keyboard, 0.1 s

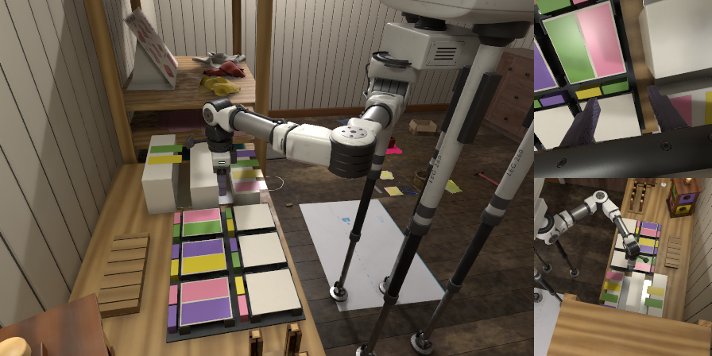R -113 537 767, 0 100 -4, -19 3 98, 62. Base. Camera 659, 2 55 83, 100 -4 0

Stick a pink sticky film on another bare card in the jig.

> d17 f2 w14
